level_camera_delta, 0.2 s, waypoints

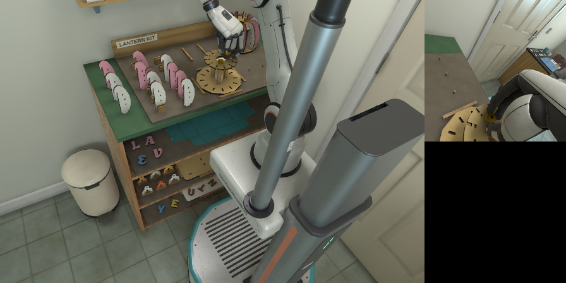R 111 688 1099, 0 100 1, 88 0 -47, 15, tips 19 48 176, 33 86 178, 9 83 177, -14 58 85, -30 58 77. Base. Camera 1699, 5 75 65, 100 -7 0

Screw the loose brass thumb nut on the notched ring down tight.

R501500501499540501498t500500500i500500500r500500503l500500501 B500500500
